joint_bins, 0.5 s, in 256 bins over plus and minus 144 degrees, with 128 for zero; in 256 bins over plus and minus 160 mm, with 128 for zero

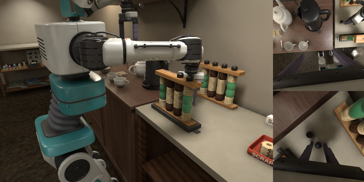R joints 88 24 -103 64 95 -77 0, 578 -175 14, 0 0 -100, 64 -77 0, 46. L joints 127 35 -96 99 122 -100 66, 400 140 314, 0 0 -100, 0 -100 0, 128. Torso joints 348. Base. Camera -153 -771 443, 51 78 -37, 83 -56 -2

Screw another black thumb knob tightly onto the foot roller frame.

128 128 128 128 128 128 128 0 128 128 128 128 128 128 128 255 128 128 128 128
